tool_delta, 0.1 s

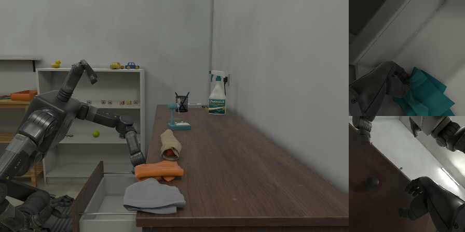R -463 666 1199, 99 14 3, 13 -98 14, 50, tips 15 15 124, 21 79 125, 4 80 125, -13 79 122, -27 82 109. L -142 737 1455, -23 97 3, -96 -24 15, 0, tips 15 -42 122, 21 -56 125, 4 -56 125, -13 -51 121, -28 -53 110. Base. Camera 1108, 0 18 98, 100 -1 0

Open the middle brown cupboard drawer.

R500500500500500500501t499500500i500500500m500499500r500500500l500500500 L500496499502499506500t502485494i500509496m500505498r500499500l500500500 B500500500
